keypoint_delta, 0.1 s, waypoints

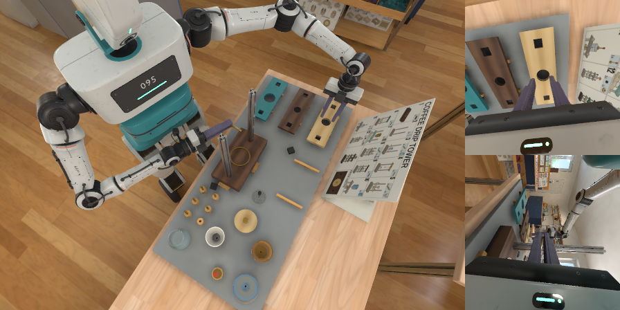R -53 815 496, 85 1 52, 6 -100 -8, 7. L 368 886 565, -9 99 -14, 87 1 -50, 38. Base. Camera 970, -4 91 40, 100 5 0

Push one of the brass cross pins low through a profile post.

R520500511495492507492504512 L500501500501500500501500500 B500500500
